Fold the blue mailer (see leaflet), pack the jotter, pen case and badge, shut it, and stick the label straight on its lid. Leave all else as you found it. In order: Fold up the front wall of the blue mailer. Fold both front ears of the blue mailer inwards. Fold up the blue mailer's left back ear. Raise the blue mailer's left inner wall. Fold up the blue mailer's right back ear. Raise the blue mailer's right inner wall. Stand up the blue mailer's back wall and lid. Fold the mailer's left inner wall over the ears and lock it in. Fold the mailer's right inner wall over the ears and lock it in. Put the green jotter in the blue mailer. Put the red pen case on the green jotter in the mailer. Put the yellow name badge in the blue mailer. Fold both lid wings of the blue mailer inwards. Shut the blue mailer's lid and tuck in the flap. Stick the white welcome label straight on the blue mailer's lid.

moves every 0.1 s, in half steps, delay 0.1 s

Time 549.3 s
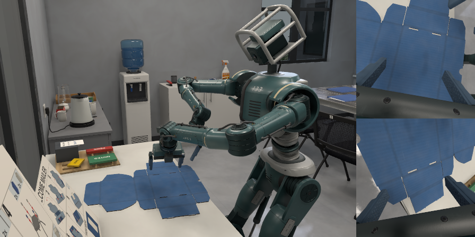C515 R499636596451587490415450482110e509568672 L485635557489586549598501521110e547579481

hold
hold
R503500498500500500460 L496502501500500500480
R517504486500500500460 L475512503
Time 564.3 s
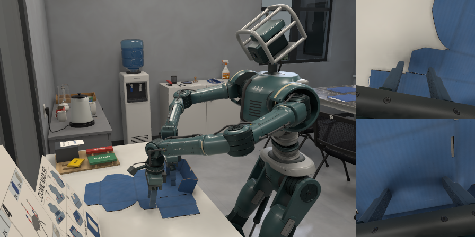C515 R489656574499600500478500598100e505581644 L473652517487599506478491597045e545581483

hold
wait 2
L496502498
hold
L494504499
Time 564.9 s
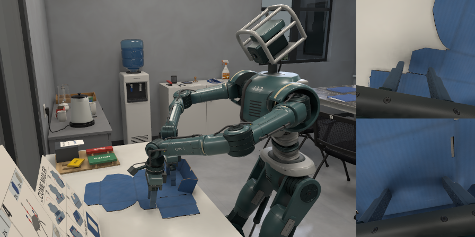C515 R489656574500600500478500598100e505581644 L473652517487599506478492597045e545581483

hold
hold
hold
L498514501
L498526504
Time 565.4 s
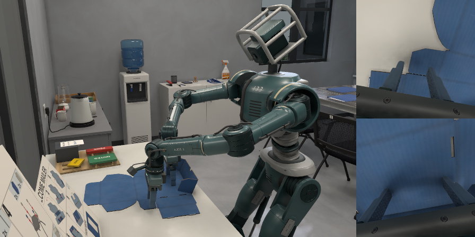C515 R489656574500600500478500598100e505581644 L473653517487599506478491597045e545581483

L496534505
L495530506
R500532497 L493522517
R503538493 L492518530
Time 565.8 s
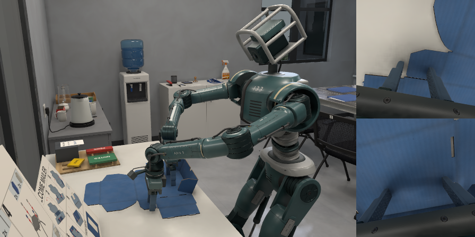C515 R489656574499600500478499598100e505581644 L472657518487599504478493597047e544584485

R503540493 L490516531
L493512525
L494502516507502500500
L496492518
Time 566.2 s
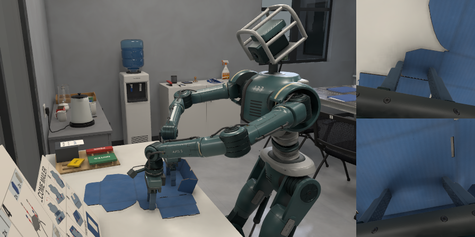C515 R489656574499600500478499598100e505581644 L472657520488599503478495597048e543584487

L494482519506502501500
L493476522503502500507e492480503
L493476525499502498500
L491478526496500498500
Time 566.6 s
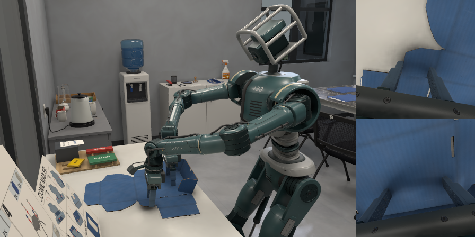C515 R489656574499600500478499598100e505581644 L472652521489599501478497598049e542580487

L491482529494500499500
R502538496 L493488525496500498500
R502532499 L499508498511502502500
R501526502 L503532470528502505500
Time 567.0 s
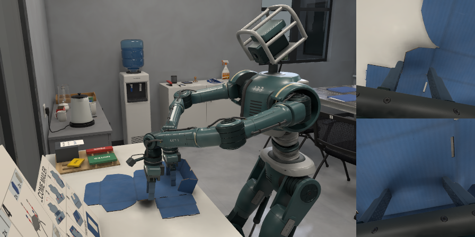C515 R489656574499600500478500598100e505581644 L472649522489599497478501598047e541578489

R501524502 L504550468525500504500
L500548483
L496530515
L493510527
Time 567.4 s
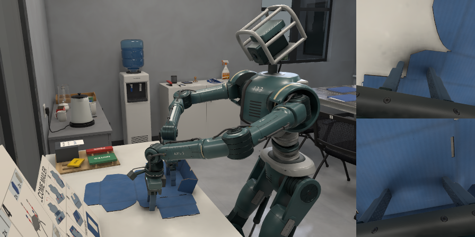C515 R489656574499600500478500598100e505581644 L472656518487599507478490597046e545584485

L493498527508500501500
L495484521517500503500
L495468521522502504500
L494460526521502505500
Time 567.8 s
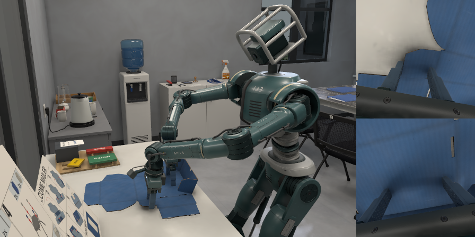C515 R489656574499600500478500598100e505581644 L472653521486598514478483596048e546584483

L493460535510502503500e493480500
L491466543497502500500
L488472553489500495500
L487480554488500497500
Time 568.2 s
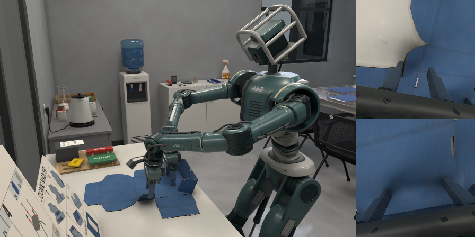C515 R489656574499600500478500598100e505581644 L470645528486598514479483596046e543579486

L485488555488500497500
L486498552
L487504551500500500500
L488510545508500501500
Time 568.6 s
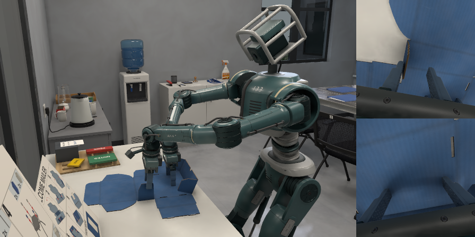C515 R489656574499600500478500598100e505581644 L468644539487599509478488597046e537578495

L489516540517500503500
L490522534520500503500
L491528529520500503500
L492530523518500504500
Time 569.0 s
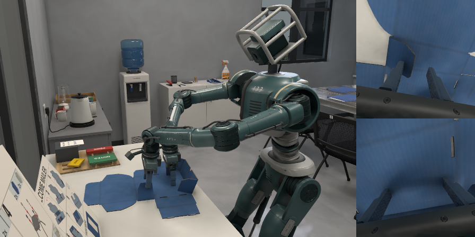C515 R489656574499600500478500598100e505581644 L466647547485597521479476595046e537583497

L494528516518500504500
L496524508515500504500
L497516502
L497506500
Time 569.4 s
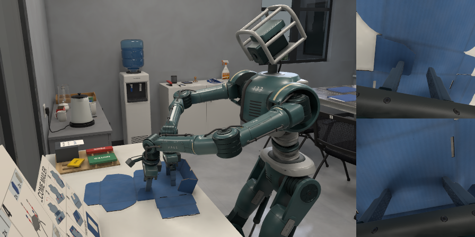C515 R489656574499600500478500598100e505581644 L466652549482594530480466592045e539588496

L498488494496500498500e496482498
L501472487489500495500
L503458470482500496500
L511452457479500495500
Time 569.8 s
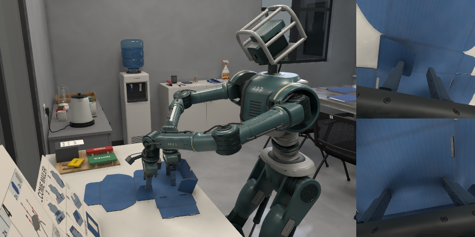C515 R489656574499600500478500598100e505581644 L466646546484596524479473594045e538582495

L532450445484500494500
L556454440490500493500
L569478428494502492500
L570502423497502492500e557486425
